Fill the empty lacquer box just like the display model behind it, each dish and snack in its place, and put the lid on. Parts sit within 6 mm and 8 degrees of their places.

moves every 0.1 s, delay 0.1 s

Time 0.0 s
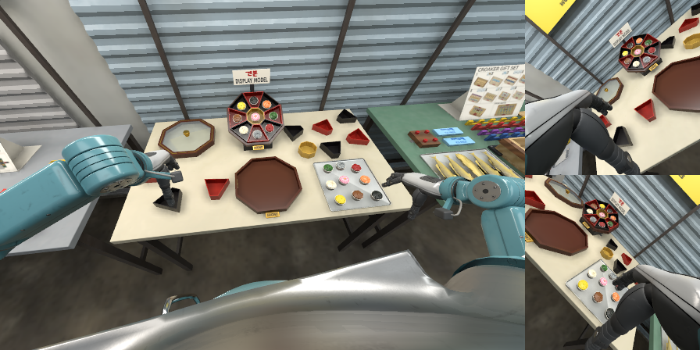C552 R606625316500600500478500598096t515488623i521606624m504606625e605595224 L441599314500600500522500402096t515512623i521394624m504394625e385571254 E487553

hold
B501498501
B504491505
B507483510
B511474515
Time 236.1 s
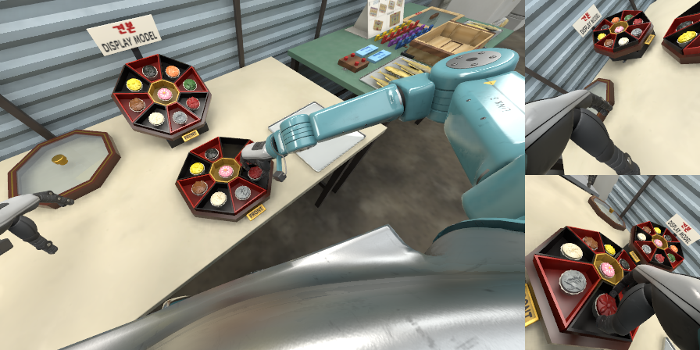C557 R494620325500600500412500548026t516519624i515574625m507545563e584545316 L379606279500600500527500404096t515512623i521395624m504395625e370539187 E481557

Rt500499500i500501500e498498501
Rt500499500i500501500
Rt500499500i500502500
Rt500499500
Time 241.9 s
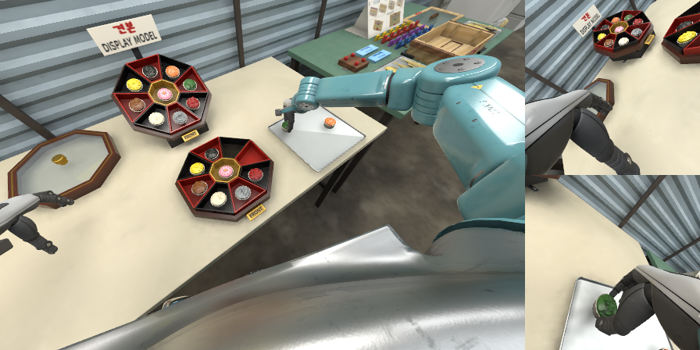C557 R525624384500600500486500599027t515517624i515575625m507543574e581547317 L379606279500600500527500404096t515512623i521395624m504395625e370539187 E481557

Rm500500497
Rt501511498i501489498m500500497
Rm500500497
R500499500m500500497
R500492500e501492501
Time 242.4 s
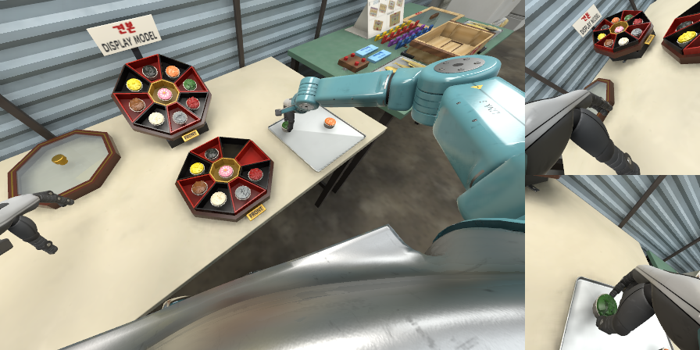C557 R525624384500600500486500599025t515519624i515574625m507543569e581547317 L379606279500600500527500404096t515512623i521395624m504395625e370539187 E481557

R500482501m500500497
R499472500500501500500
R498468497500502500500m500500497
R490474487500506500500
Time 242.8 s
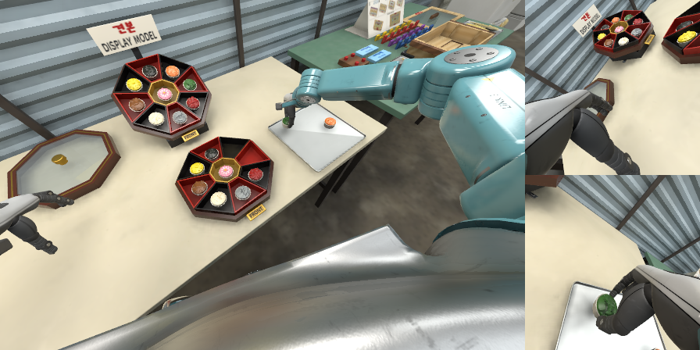C557 R525617384500600500486500599025t515519624i515574625m507543566e582543317 L379606279500600500527500404096t515512623i521395624m504395625e370539187 E481557

R480483476500511500500
R472492469500515500500m500501499e485495505
R470499466500517499500e476498507
R469502465500517499500e470502508
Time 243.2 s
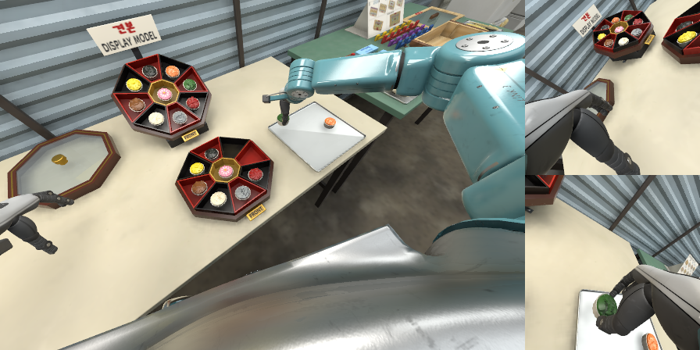C557 R517609375499600500501500600025t515519624i515574625m507544564e580539318 L379606279500600500527500404096t515512623i521395624m504395625e370539187 E481557

R469502464499517500500e468505507
R469502464499517500500e464506506
R469502464500517500500e462506504
R470502464500517500500
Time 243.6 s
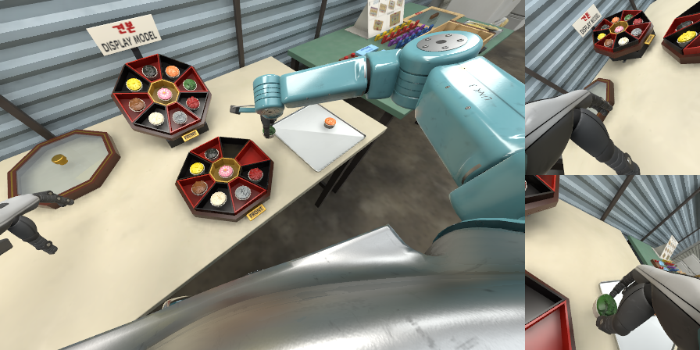C557 R504610360500600500527500596025t515519624i515574625m507544563e567541321 L379606279500600500527500404096t515512623i521395624m504395625e370539187 E481557

R471502466500516500500
R477502473499513499500
R484501482499509499500
R491501489500505500500
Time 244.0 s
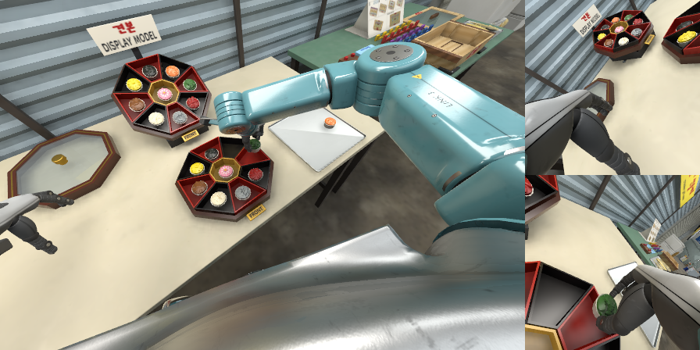C557 R492611346500600500548500588025t515519624i515574625m507544563e551545321 L380606279500600500527500404096t515512623i521395624m504395625e370539187 E481557

R496500495
R498500498500501500500
hold
R499500499
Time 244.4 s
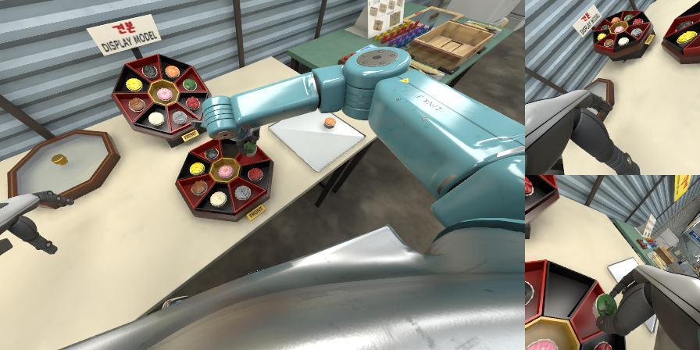C557 R490611343500600500552500585025t515519624i515574625m507544563e547546320 L379606279500600500527500404096t515512623i521395624m504395625e370539187 E481557

hold
hold
hold
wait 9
R500505500
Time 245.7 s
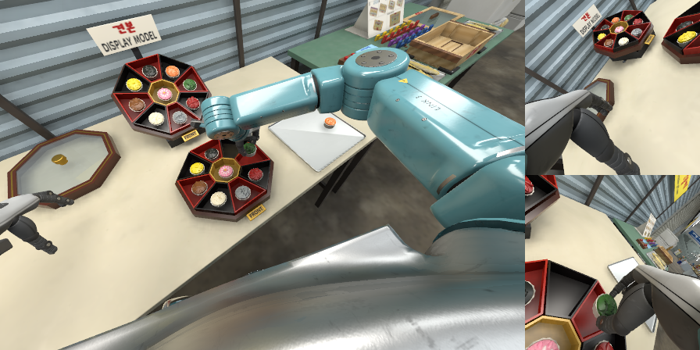C557 R489611343500600500553500585025t515519624i515574625m507544563e547546320 L379606279500600500527500404096t515512623i521395624m504395625e370539187 E481557

R500510500
R500513500
R500513500e498504499
R500513500
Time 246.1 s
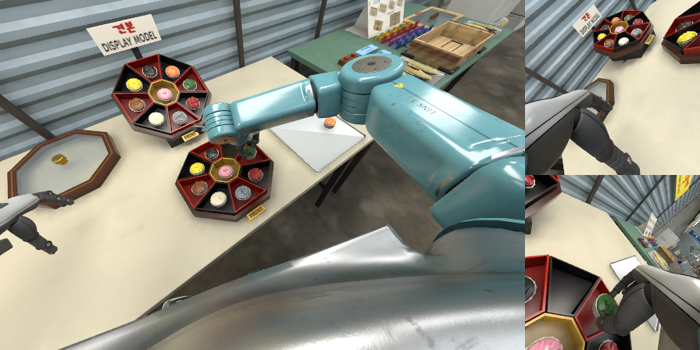C557 R489615342500600500552500585025t515519624i515574625m507544563e546548320 L379606279500600500527500404096t515512623i521395624m504395625e370539187 E481557

R500513500
R500513500
R500512500t501508499i501492499
R500507500t500503500i500497500
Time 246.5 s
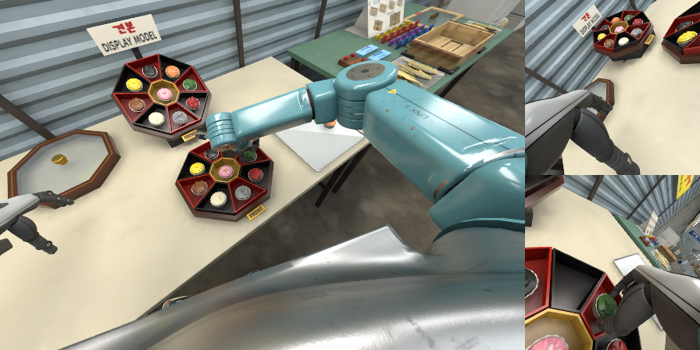C557 R489620343500600500553500585025t515519624i515574625m507544563e545550319 L379606279500600500527500404096t515512623i521395624m504395625e370539187 E481557

Rt500499500i500501500
Rt500499500i500501500
Rt500499500i500501500
hold
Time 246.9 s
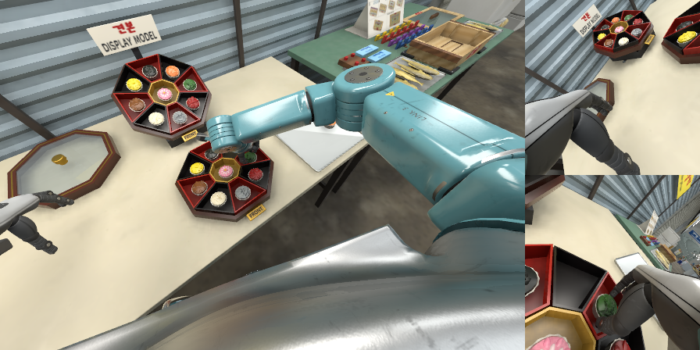C557 R489622343500600500552500585028t515517624i515576626m507544563e545552319 L379606279500600500527500404096t515512623i521395624m504395625e370539187 E481557

hold
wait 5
R500498500t500500499i500500499
R500489500
R501479501i500501500m500500501
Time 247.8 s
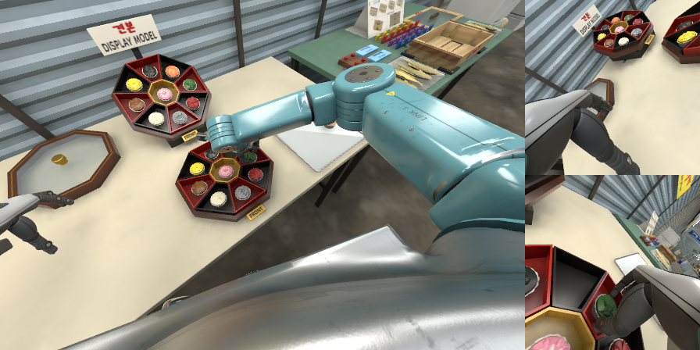C557 R489621342500600500553500585029t515517624i515576625m507544563e545551319 L379606279500600500527500404096t515512623i521395624m504395625e370539187 E481557

R506472504t500500501m500499505
R514472508500502500500t500496501i500504501m500500506e515482504
R528483517500504500500m500500506e525485504
R540496525500505500500m500500506e534492503
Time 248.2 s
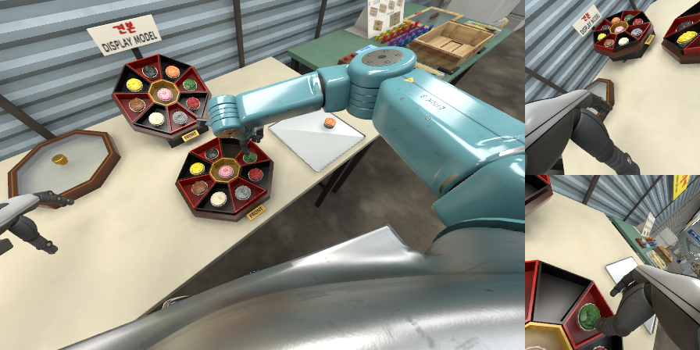C557 R494610345500600501554499584032t515515624i515579626m507544568e549546321 L379607279500600500527500404096t515512623i521395624m504395625e370539187 E481557

R546504528499506500500e538498500
R547504528500506500500m500500503e536498498
R547503528500506500500e533496497
R546504528500506500500
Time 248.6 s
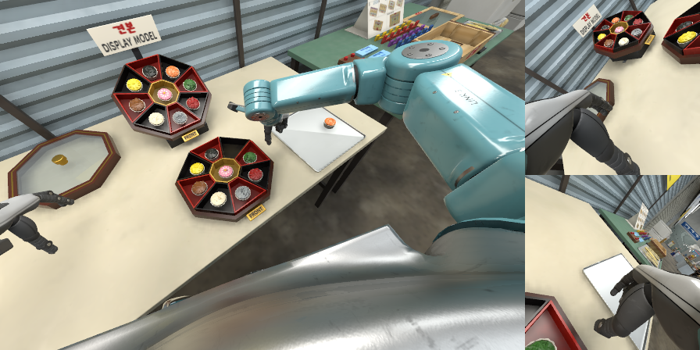C557 R513611357500600500561500579034t515513624i515580626m507544574e565543321 L379606279500600500527500404096t515512623i521395624m504395625e370539187 E481557

R546503528500506500500
R547504528500505500500
R546504528500505500500
R546504528500506500500e519498494
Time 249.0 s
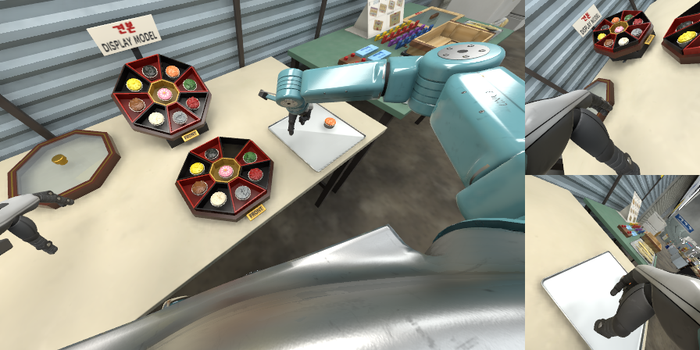C557 R534613369500600500567501574034t515513624i515580626m507544574e578543319 L379606279500600500527500404096t515512623i521395624m504395625e370539187 E481557

R546504528501506500500e516498495
R546503528501506500500e514500495
R546503527500506499500e509502496
R544503526500505499500e506502497
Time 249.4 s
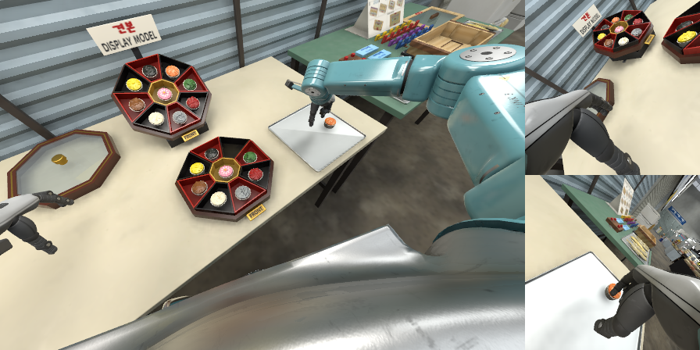C557 R554614381500600500574501567034t515513624i515580626m507544574e585543316 L379606279500600500527500404096t515512623i521395624m504395625e370539186 E481557

R534503520501504500500
R523503513501503500500
R512501508
R506500504
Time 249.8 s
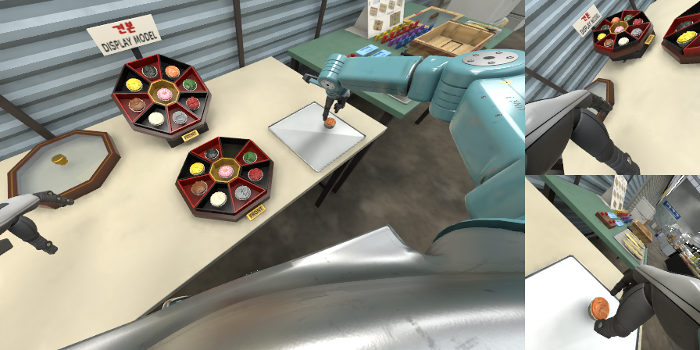C557 R567616389500600500578500563034t515513624i515580626m507544574e587544315 L379606279500600500527500404096t515512623i521395624m504395625e370539187 E481557

R502500502
R501500501500501500500
hold
hold
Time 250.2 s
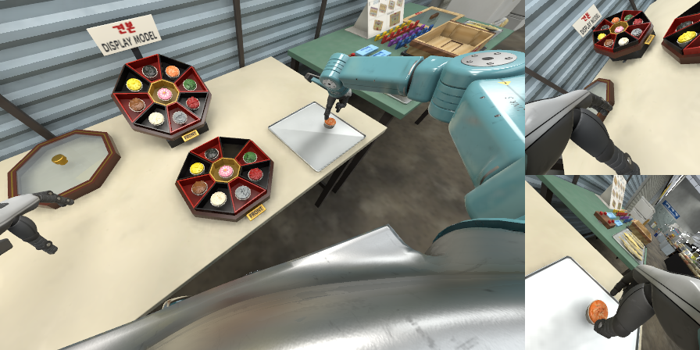C557 R568616390500600500578500563034t515513624i515580626m507544574e587544315 L379606279500600500527500404096t515512623i521395624m504395625e370539187 E481557

hold
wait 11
R502507499
R503514499500501500500
R502518499
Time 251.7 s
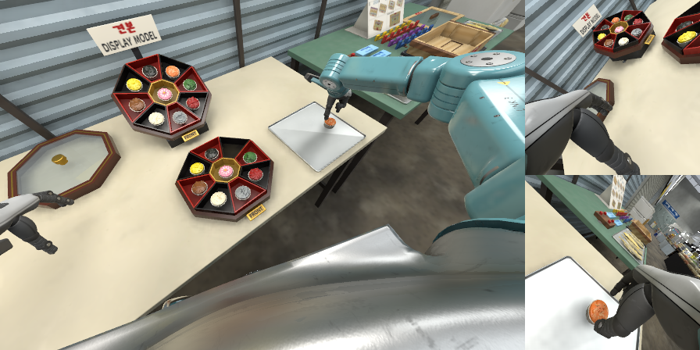C557 R568617390500600500578500563034t515513624i515580626m507544574e587545315 L379606279500600500527500404096t515512623i521395624m504395625e370539187 E481557

R500518500t500503500i500497500
R500513500t500505500i500494500
R500508500t500505500
Rt500504500i500493500
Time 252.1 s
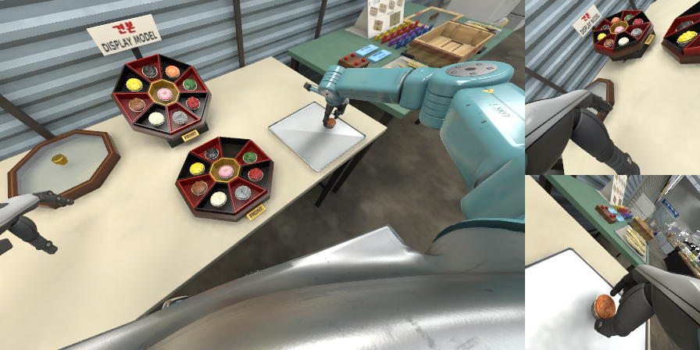C557 R569624389500600500579500562031t515515624i515578626m507544574e585548315 L379606279500600500527500404096t515512623i521395624m504395625e370539187 E481557

Rt500501500i500496499
Rt500505499i501493498m500500499
Rt501510499i502490498m500500497
Rt501511498i502490498
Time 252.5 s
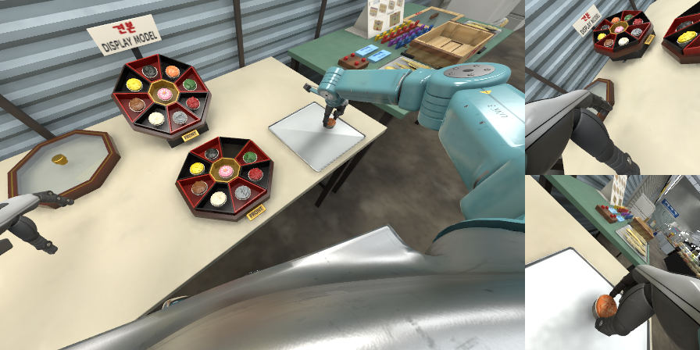C557 R569624389500600500579500562028t515516624i515574625m507544574e585549315 L379606279500600500527500404096t515512623i521395624m504395625e370539187 E481557

Rt501511499i501490499m500500497
Rm500500497
Rm500500497
Ri501489498m500500497
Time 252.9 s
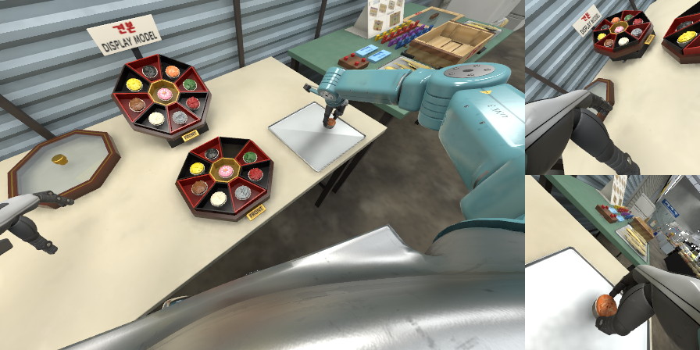C557 R569624389500600500579500562026t515518624i515574625m507544570e585549315 L379606279500600500527500404096t515512623i521395624m504395625e370539187 E481557

R500492500
R500481500m500500497
R498470499e507483500
R494466497i501490498m500500497e506481500
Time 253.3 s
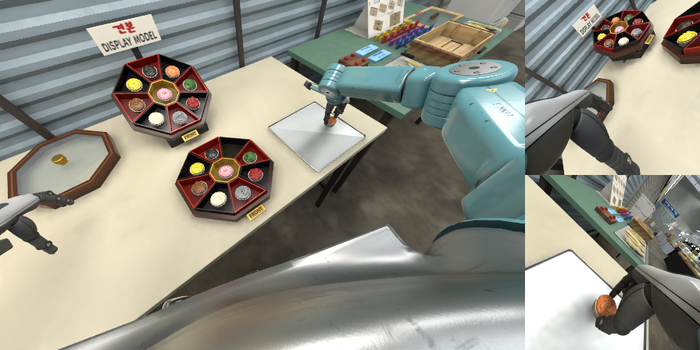C557 R569620389500600500578500562026t515518624i515573625m507544566e586547315 L379606279500600500527500404096t515512623i521395624m504395625e370539186 E481557

R479473492500498500500e501486501
R463485486500495500500e495493503
R452495482500494500500m500501499e488497505
R449500480500494500500e482500507
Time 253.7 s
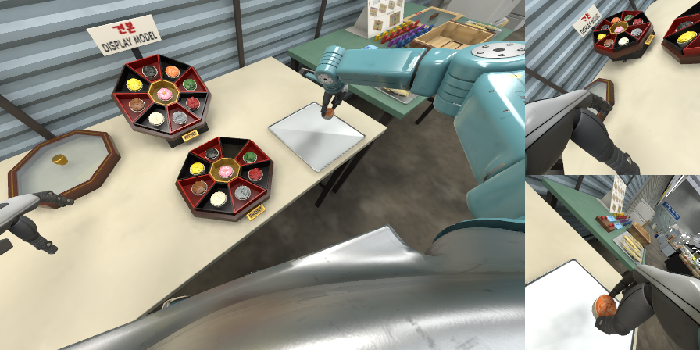C557 R560610386500600500576500565026t515518624i515573625m507544564e587541315 L379606279500600500527500404096t515512623i521395624m504395625e370539187 E481557

R449501480499494500500e478501508
R449501480499494500500e476502508
R448501480500494500500e474502507
R448501480500493500500e472502506
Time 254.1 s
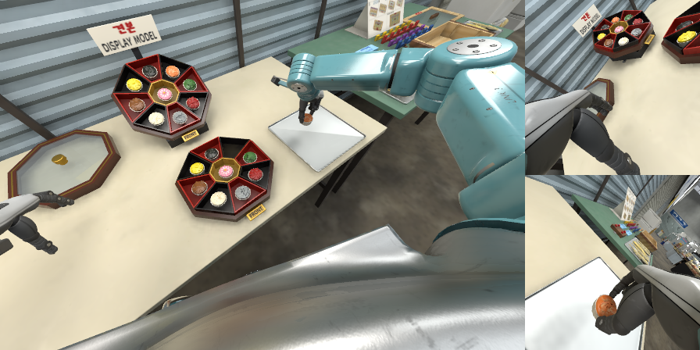C557 R538610377500600500570500571026t515518624i515573625m507545563e578541319 L379606279500600500527500404096t515512623i521395624m504395625e370539187 E481557

R449501479499493500500e468503506
R449501479499494500500e465503505
R448501480500494500500e464503503
R448502480500494501500e463504501
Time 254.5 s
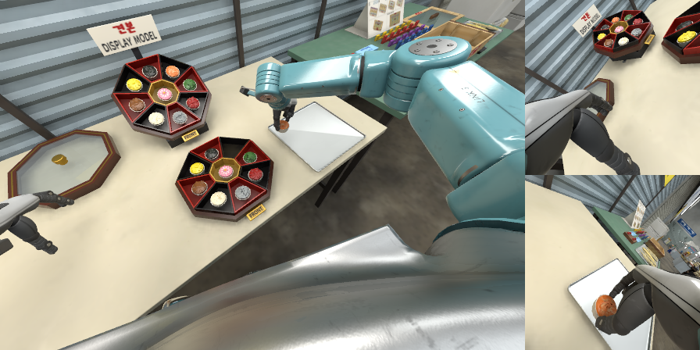C557 R515610368500600500563500578026t515518624i515573625m507545563e564542321 L379606279500600500527500404096t515512623i521395624m504395625e370539187 E481557

R449502480500494501500e462504499
R449501480500493500500
R449500480500493500500
R451501481500494500500
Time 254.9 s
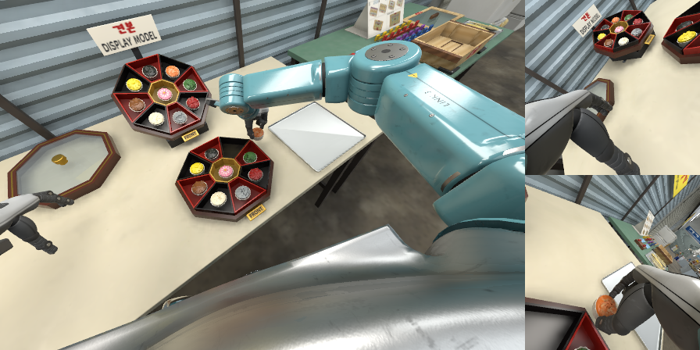C557 R493611360500600500555500583026t515518624i515573625m507545563e548544321 L379606279500600500527500404096t515512623i521395624m504395625e370539187 E481557

R460501484500495500500
R473500489500496500500e477500493
R485500494e487498496
R492500497500499501500
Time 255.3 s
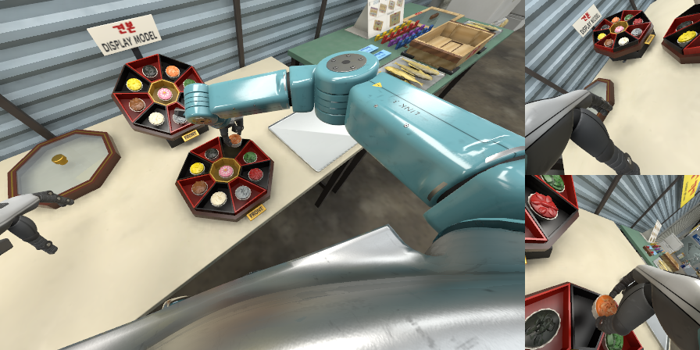C557 R476611353501600500549500587026t515518624i515573625m507545563e533546317 L380606279500600500527500404096t515512623i521395624m504395625e370539187 E481557

R496500499
R498499500
hold
hold
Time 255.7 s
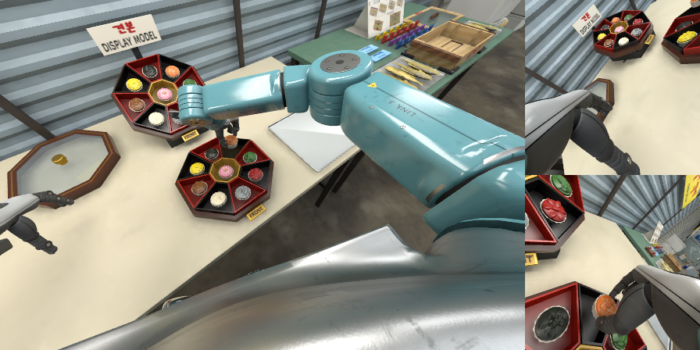C557 R473611352500600500548500588026t515518624i515573625m507545563e532545317 L379606279500600500527500404096t515512623i521395624m504395625e370539187 E481557

hold
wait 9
R500506500
R500511500
R500513500
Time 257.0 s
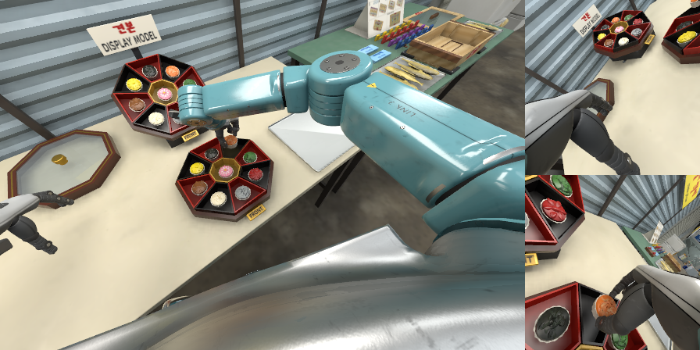C557 R473612352500600500548500588026t515518624i515573625m507545563e531546317 L379606279500600500527500404096t515512623i521395624m504395625e370539187 E481557

R500513500
R500513499
R500513500
R500513500
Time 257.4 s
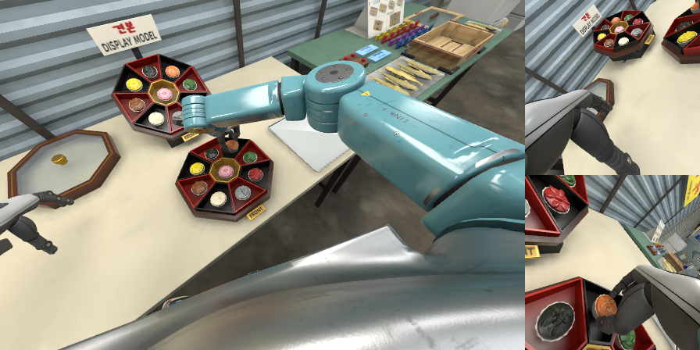C557 R473617352500600500548501588026t515518624i515573625m507545563e531549316 L379606279500600500527500404096t515512623i521395624m504395625e370539187 E481557

R500512500t500508499i501493499
R500507500t500503500i500498500
Rt500499500i500501500
Rt500499500i500501500
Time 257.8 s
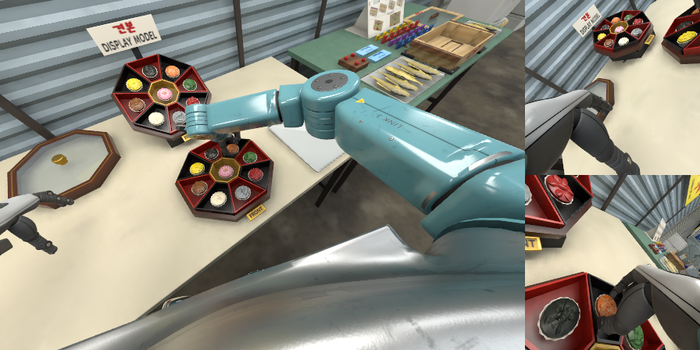C557 R473622352500600500548500588027t515517625i515573625m507545563e530552315 L379606279500600500527500404096t515512623i521395624m504395625e370539187 E481557

Rt500498500i500502500
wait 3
Ri500502500
hold
hold
Ri500502500
hold
Ri500503500
hold
Rt501500500
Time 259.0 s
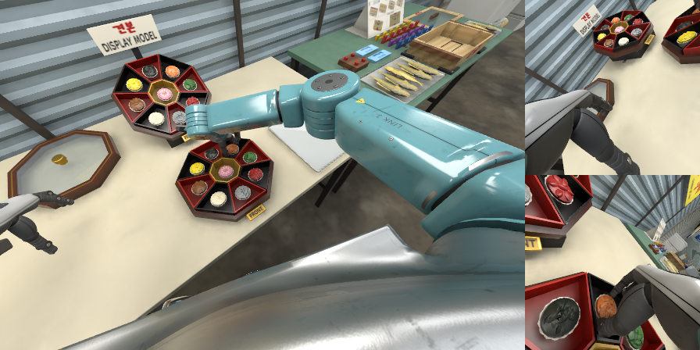C557 R473622352500600500548500588030t515515625i515575625m507545563e530552315 L379606279500600500527500404096t515512623i521395624m504395625e370539187 E481557

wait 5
Rt501500499
hold
hold
hold
hold
Rt500499501
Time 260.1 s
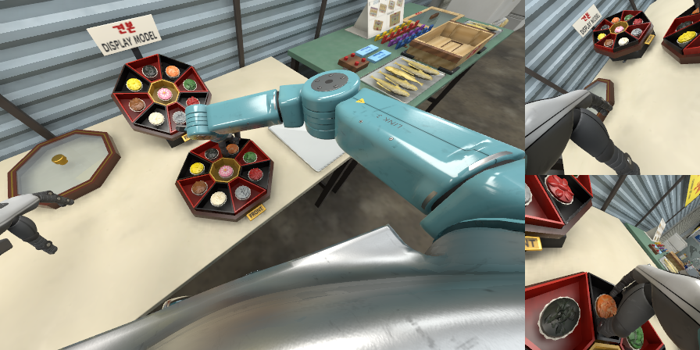C557 R473622352500600500548500588030t516515624i515576625m507545563e530552315 L379606279500600500527500404096t515512623i521395624m504395625e370539187 E481557

hold
hold
hold
hold
hold
hold
hold
hold
hold
hold
hold
hold
Ri500503500
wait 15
Rt501499499
hold
hold
Rt501499500
hold
hold
Rt501499501
hold
hold
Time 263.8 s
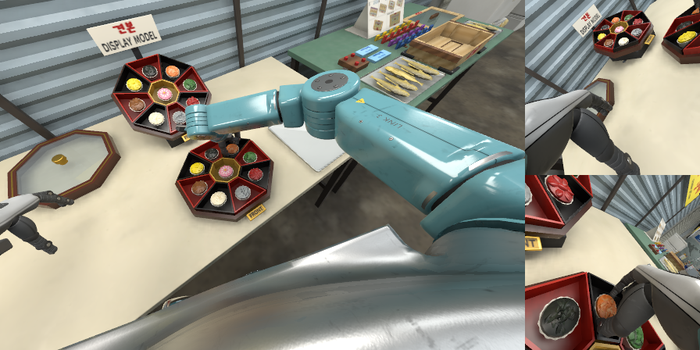C557 R473622352500600500548500588031t516515624i515576625m507545563e530552315 L379606279500600500527500404096t515512623i521395624m504395625e370539187 E481557

hold
hold
hold
hold
Rt500499500
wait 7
Ri499502500
hold
Rt501500500
hold
hold
hold
Ri501502500
hold
hold
R500499501i500502501 L498500501t500498501i500501501m500501500
R500490501 L490501505t500489501i500510501m500507500
R501479500 L479502510t500484501i500516501m500512500
R506472499500498500500t499501500m500499504e512480508 L466503515500499500500t500488500m500512500
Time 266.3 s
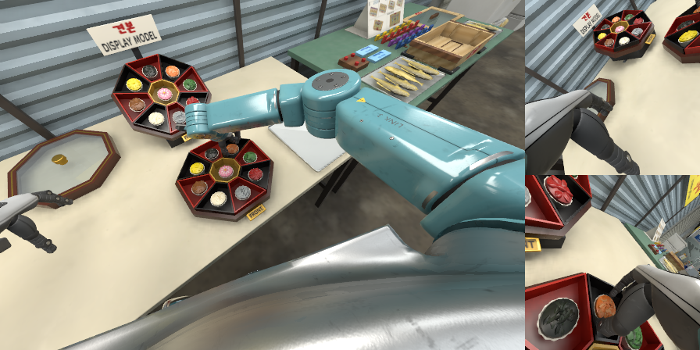C557 R474620352500600500548500588032t516515625i515578626m507545563e530551315 L378606280500600500527500404096t515509624i521399625m504397625e370539187 E481557

R515470498500496500500t499502500i500499500m500498507 L457504519500498500500t500493500i500510500m500512500
R532481497500492500500m500498507 L452504521i500512500m500512500
R547494495500487500500m500500506 L451504522500499500500t500498498i500511500m500512500
R554500494499485499500m500501504e564491507 L451504522500498501500t500492500i500504500m500506500
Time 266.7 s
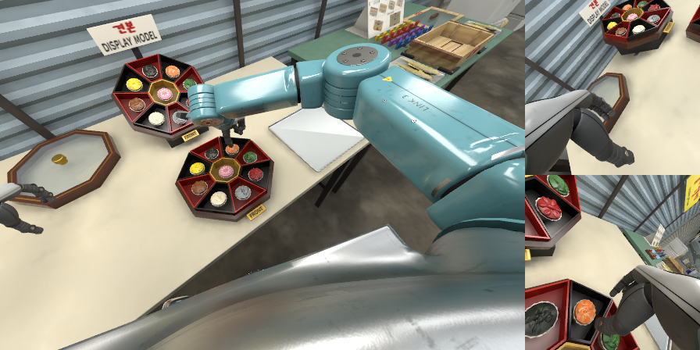C557 R481609351499600501542500591029t515516625i515577626m507543569e541544320 L361608288501600500528500404066t515496625i521416626m504413625e368537195 E481557

R554501493499485499500m500501503e564490501 L451504522t500488500i500502500m500505500
R554502493499485500500e564492495 L451504521t500497500i500503500m500501500
R554502493499486500500e565493489 L452504520500498501500t501489499i500510499m500505499
R554502494500486500500e563493483 L461503517t500498500i500501500m500502500
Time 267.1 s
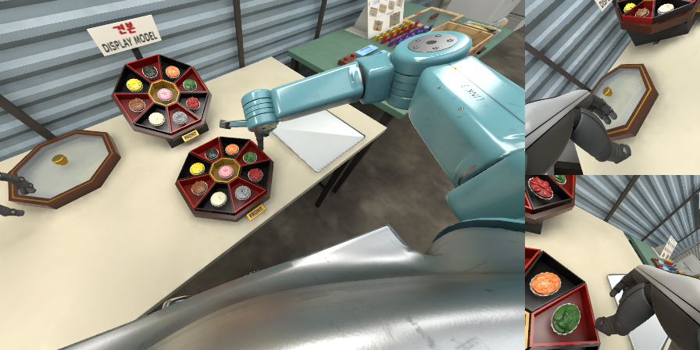C557 R504610349500600500520500598029t515516625i515577626m507544574e569540321 L339610297501600500530499405050t515487624i521422626m504421625e367536211 E481557

R554501494500485500500 L472503513t500493500i500502500m500503500
R554501493499485499500 L485502506t499501500i500495500m500500501
R554501493499485499500 L495500502t500501500i500497500
R554501493500485500500 Lt500502500m500499500
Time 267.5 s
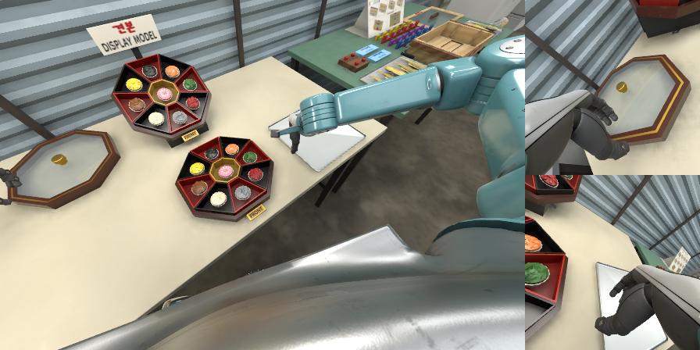C557 R527610345500600500498500600029t515516625i515577626m507544574e597538310 L327611303500600500531499405042t515482624i521426625m504424625e368539222 E481557

R554501493500486500500
R554502494500486500500
R552502494500486500500
R543501495500489500500
